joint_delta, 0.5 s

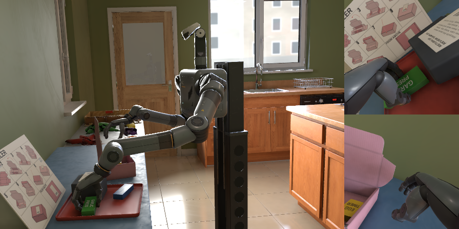R joints -18 28 -10 133 15 -47 36, 506 -222 930, 36 37 -86, 93 -12 34, 52, tips 17 12 124, 27 81 125, 6 81 125, -16 81 121. L joints 32 48 -28 66 58 -48 -3, 685 416 826, -1 0 -100, -98 18 1, 40, tips 17 -16 124, 26 -72 124, 6 -73 125, -15 -73 121. Torso joints 679. Base. Camera 720 1641 1351, -29 -94 -16, -95 30 -4

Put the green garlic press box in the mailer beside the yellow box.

R500500500499500501500499t500500500i500499500m500500500r500500500 L461590561665580403484485t501481497i499510498m500507499r500502500 B500500500
